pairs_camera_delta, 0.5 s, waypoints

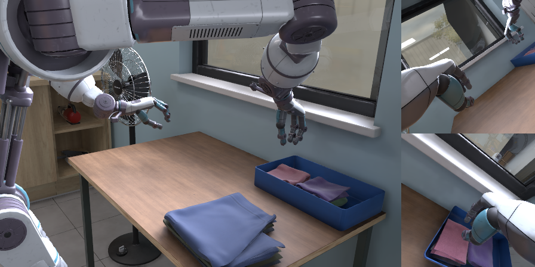R 311 20 1360, -3 95 30, 81 -15 57, 23, tips 22 36 153, 30 80 154, 6 80 155. L -161 -50 1628, 63 61 49, -70 71 2, 23, tips 21 -36 153, 30 -79 155, 6 -80 154. Base. Camera 619, 2 -95 -31

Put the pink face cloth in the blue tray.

R: position x=-36 y=-23 z=-12 rotation rx=+2.3 ry=-2.7 rz=-2.8 grip=+27 thumb thumb_x=+0 thumb_y=-15 thumb_z=+0 index index_x=+0 index_y=+15 index_z=+0 middle middle_x=+0 middle_y=+15 middle_z=-1 | L: position x=+0 y=+0 z=+0 grip=-1 thumb thumb_x=+0 thumb_y=+0 thumb_z=+0 index index_x=+0 index_y=-1 index_z=-1 middle middle_x=+0 middle_y=+0 middle_z=+0 | base forward=+0 left=+0 turn_left=+0.0
